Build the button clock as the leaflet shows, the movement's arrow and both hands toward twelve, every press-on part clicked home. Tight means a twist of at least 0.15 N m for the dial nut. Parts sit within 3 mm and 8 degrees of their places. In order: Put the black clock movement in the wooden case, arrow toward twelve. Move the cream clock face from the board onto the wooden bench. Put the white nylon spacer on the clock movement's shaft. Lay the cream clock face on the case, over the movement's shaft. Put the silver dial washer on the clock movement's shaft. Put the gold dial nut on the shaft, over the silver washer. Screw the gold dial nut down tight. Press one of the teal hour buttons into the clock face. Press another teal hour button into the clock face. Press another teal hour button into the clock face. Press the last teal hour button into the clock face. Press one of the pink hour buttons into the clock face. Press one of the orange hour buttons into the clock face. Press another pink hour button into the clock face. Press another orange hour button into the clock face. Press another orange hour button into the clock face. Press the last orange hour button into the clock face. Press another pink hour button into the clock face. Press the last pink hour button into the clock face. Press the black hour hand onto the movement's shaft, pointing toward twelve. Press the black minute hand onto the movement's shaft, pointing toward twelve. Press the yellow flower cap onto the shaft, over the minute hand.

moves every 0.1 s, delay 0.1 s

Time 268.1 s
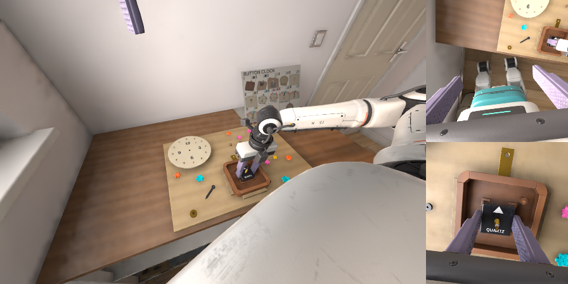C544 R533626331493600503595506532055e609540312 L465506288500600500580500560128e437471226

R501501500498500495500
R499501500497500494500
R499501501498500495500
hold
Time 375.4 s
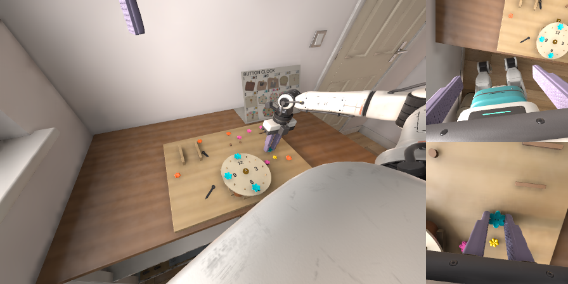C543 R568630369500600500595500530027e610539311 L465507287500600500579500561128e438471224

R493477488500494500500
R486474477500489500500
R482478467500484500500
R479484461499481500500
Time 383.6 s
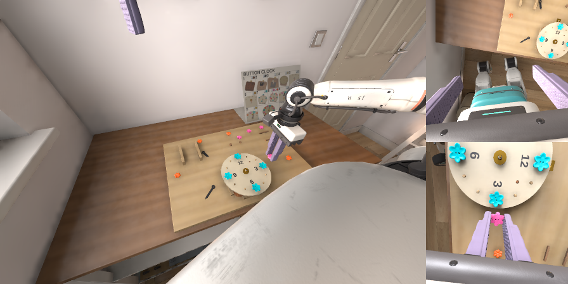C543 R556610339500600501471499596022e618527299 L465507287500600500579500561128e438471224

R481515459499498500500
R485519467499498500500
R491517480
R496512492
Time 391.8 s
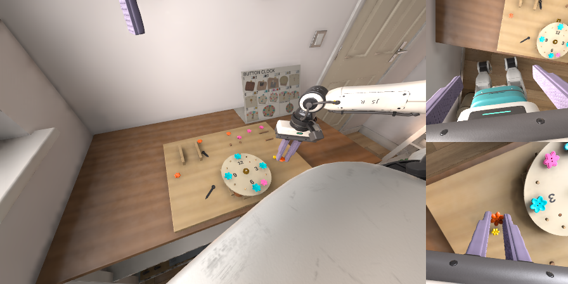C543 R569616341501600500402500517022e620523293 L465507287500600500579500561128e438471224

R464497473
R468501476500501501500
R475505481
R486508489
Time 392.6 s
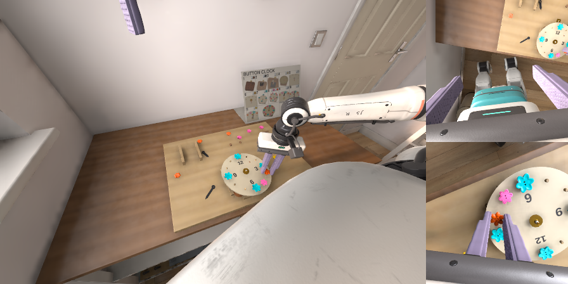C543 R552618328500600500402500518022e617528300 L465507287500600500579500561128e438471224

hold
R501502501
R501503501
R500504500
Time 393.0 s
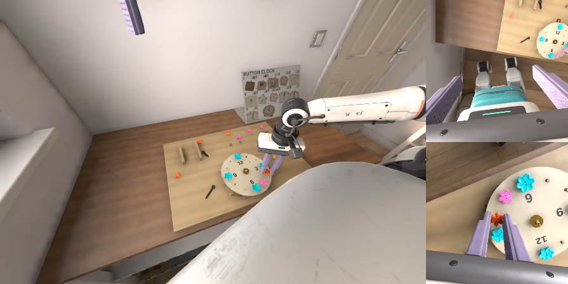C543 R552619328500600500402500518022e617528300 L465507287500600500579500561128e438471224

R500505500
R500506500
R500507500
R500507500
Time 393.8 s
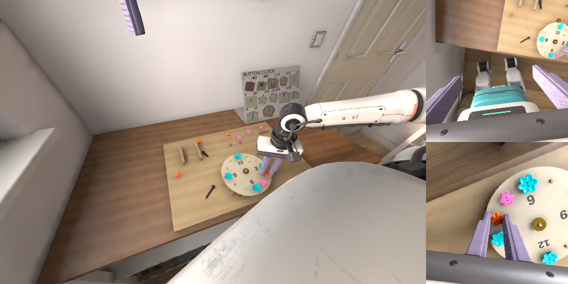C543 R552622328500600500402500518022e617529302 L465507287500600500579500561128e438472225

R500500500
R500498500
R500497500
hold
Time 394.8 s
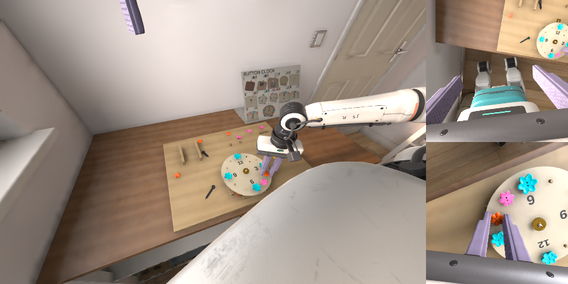C543 R552622328500600500402500518022e617528301 L465507287500600500579500561128e438471224

hold
hold
hold
hold
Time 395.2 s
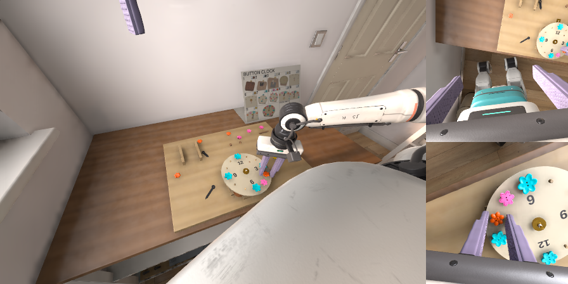C543 R552622328500600500402500518031e617528301 L465507287500600500579500561128e438471224

R500499500
R500494500
R499489503
R495487516500499500500
R492489530500498500504
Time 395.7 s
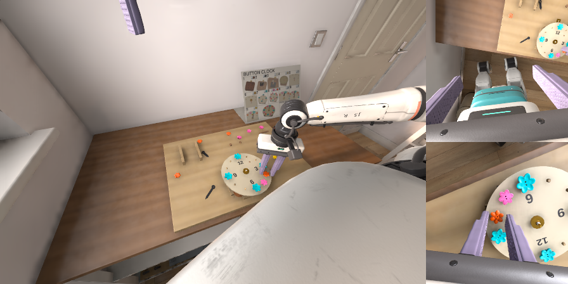C543 R552619329500600500402500518031e617528301 L465507287500600500579500561128e438471224

R489493541500498500500
R488496547500498500500
R487499549500497500500
R487500549501497500500
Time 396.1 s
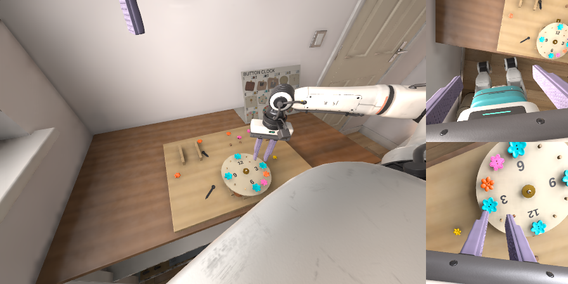C543 R547616346500600499401500515035e612536310 L465507287500600500579500561128e438471224

R487502549501497500500
R487503549501497500500e471517525
R487504550e468515524
R488505550502498500500
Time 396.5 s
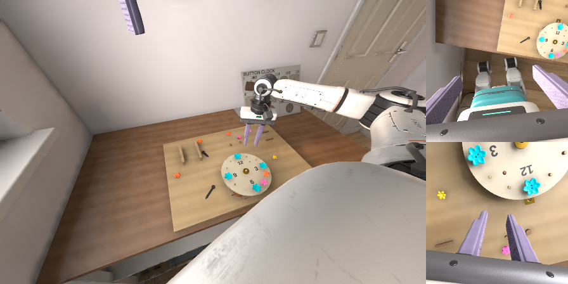C543 R541616367500600498401500510035e600546321 L465507287500600500579500561128e438472224

R489508546501497499500
R490509542502497499500
R493510529
R497510515
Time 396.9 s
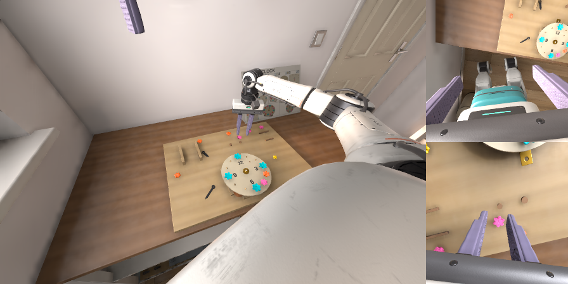C543 R535619387500600498400500507035e583552330 L465507287500600500579500561128e438471224

R500506506
hold
R500501501
hold
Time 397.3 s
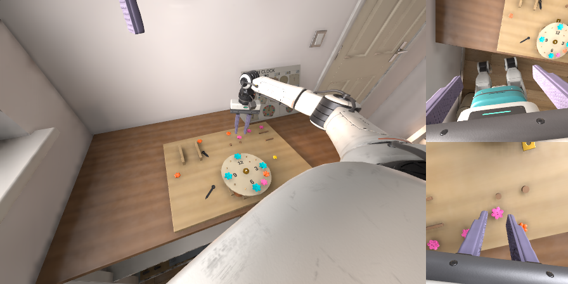C543 R534622391500600500400500506035e580554331 L465507287500600500579500561128e438471224

R500501500
R500505500
R500511500
R499515500
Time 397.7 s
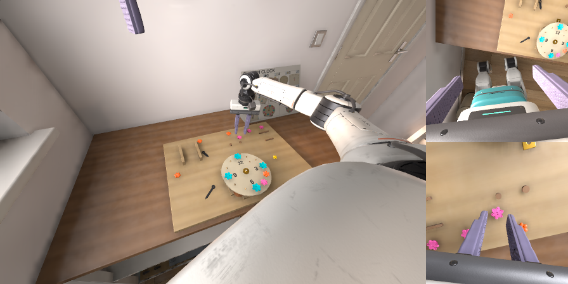C543 R535623391500600500400500506035e580554331 L465507287500600500579500561128e438471224

R499517500
R500513500
R500508500
R500504500500501500500
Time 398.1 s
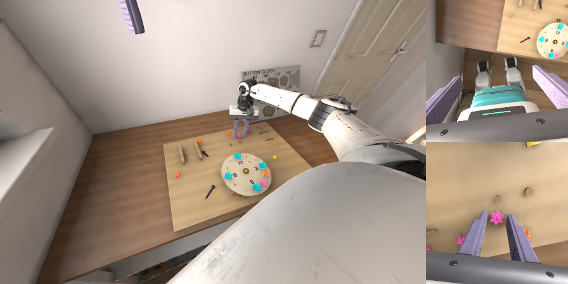C543 R534629391500600500400500506035e579556331 L465507287500600500579500561128e438471224

hold
hold
R500500500500500500480
hold
hold
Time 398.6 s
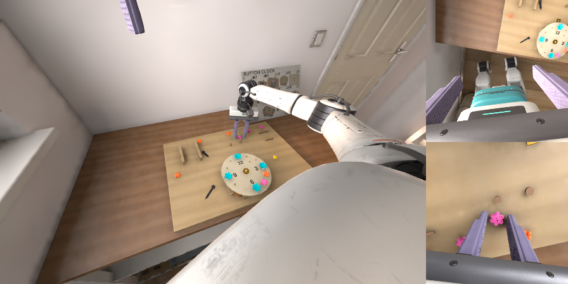C543 R534631391500600500400500507035e579557331 L465507287500600500579500561128e438471224

hold
hold
hold
R500491498500499500492
R499483495500498500500
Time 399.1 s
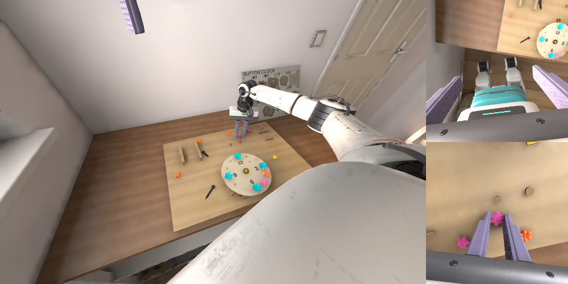C543 R534631391500600500400500507022e579557331 L465507287500600500579500561128e438471224

R496477482500493500500
R493476467500488500500
R492479457499485500500
R490484452498483500500
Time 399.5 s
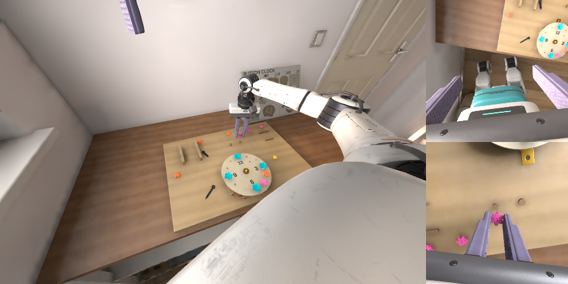C544 R534621383500600501400500498022e586553328 L465506288500600500580500560128e437471226

R490488450498482500500
R490491449499481500500
R490493449499481500500
R489495448498481500500
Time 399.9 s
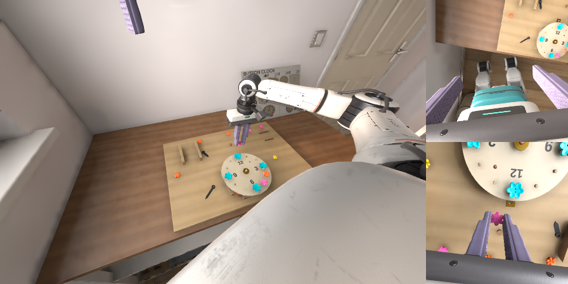C543 R528615362500600501405501470022e594549325 L465507287500600500579500561128e438471224

R489496448498481500500
R490498448499481500500
R489500448499481500500
R489502449499482500500
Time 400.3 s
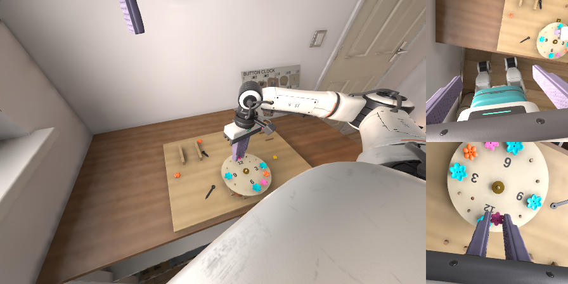C543 R524613339500600501418501443022e597548322 L465507287500600500579500561128e438472224

R490506455498484500500
R493509464498487500500
R496510479499492500500
R498510492
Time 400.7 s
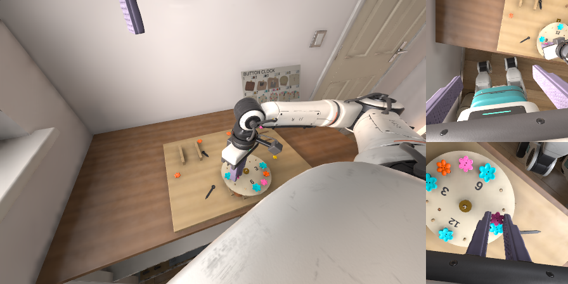C543 R520616319500600500434500425022e595551324 L465507287500600500579500561128e438472224

R499507498
hold
R500500500
hold
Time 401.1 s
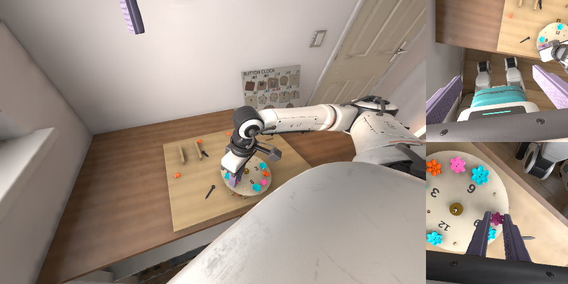C543 R520618317500600500436500424022e594552324 L465507287500600500579500561128e438471224

hold
R500502500500501500500
R501503500500502500500
R501504500
R500505500
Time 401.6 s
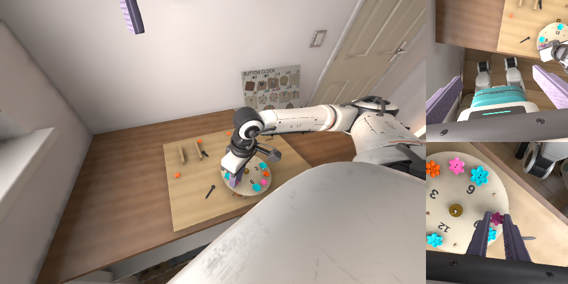C543 R520619317500600500434500425022e595552324 L465507287500600500579500561128e438471224

R500506500
R500507500
R500507500
R500507500
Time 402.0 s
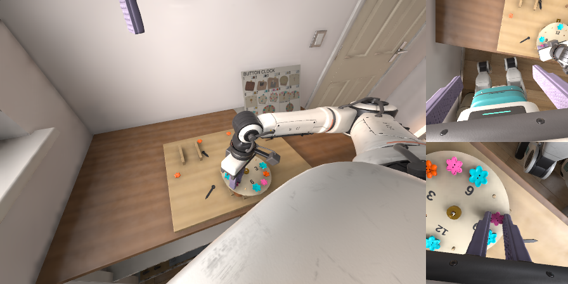C543 R520622317500600500434500425022e595553323 L465507287500600500579500561128e438471224

hold
hold
R500503500
R500500500
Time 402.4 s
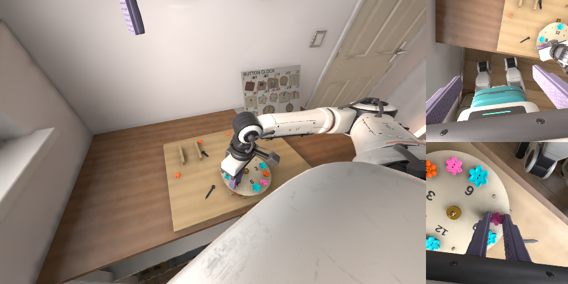C543 R520622317500600500434500425022e595553324 L465507287500600500579500561128e438472225

R500498500
R500497500
hold
hold
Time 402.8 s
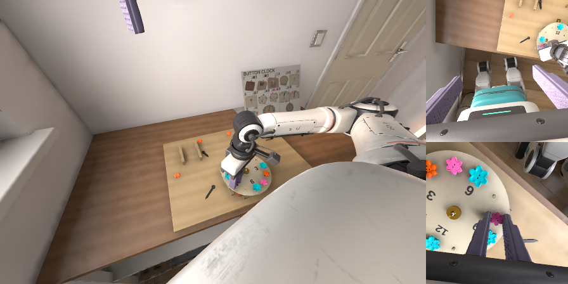C544 R520621317500600500433500426022e595553322 L465506288500600500580500560128e437471226

hold
R499500500
R499501500500500500510
R500501500500500500509
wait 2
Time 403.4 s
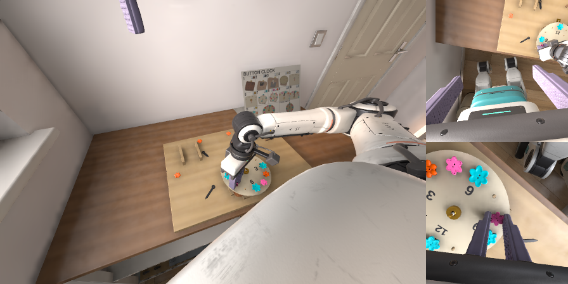C543 R520622317500600500434500425022e595553323 L465507287500600500579500561128e438471224

R500499500
R499494500
R495488501500501500500
R481486504500503500500
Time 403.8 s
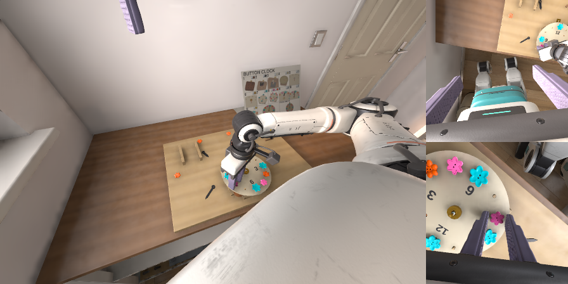C543 R520621317500600500434500425031e594553324 L465507287500600500579500561128e438471224

R466488509499504499504e461510520
R455492512499505498500e449514522
R449496513499507499500e444515518
R447499513499507500500
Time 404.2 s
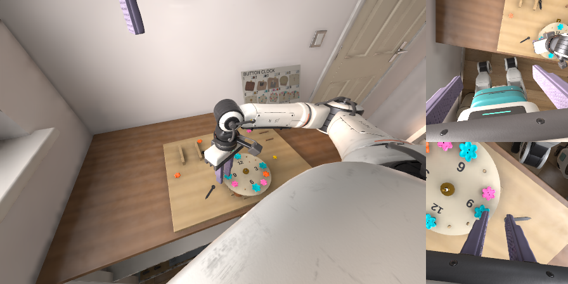C543 R506616321501600499430500429031e579557331 L465507287500600500579500561128e438471224

R447500513500507500500
R448502513500507499500
R448505513500506500500
R450508513500506500500
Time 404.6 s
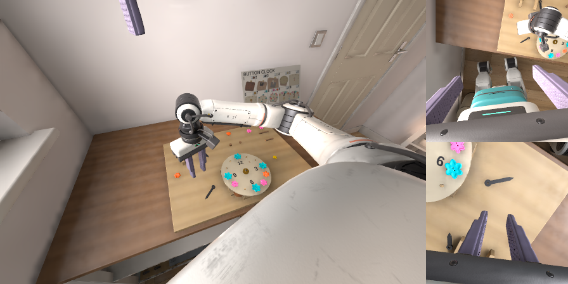C543 R482616326503600497422500437035e554561335 L465507287500600500579500561128e438471224

R454510512500506500500
R469513509500504501500
R484513505500502501500
R495509503
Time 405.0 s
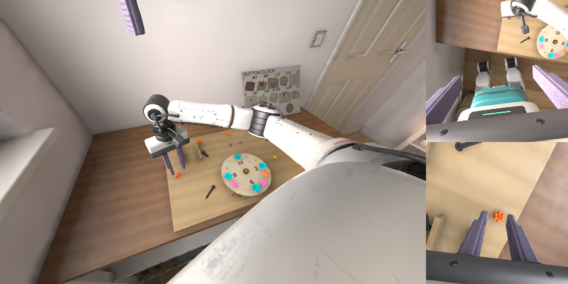C543 R463620330504600495417500444035e536562333 L465507287500600500579500561128e438471224

R499503501
hold
hold
R500506500
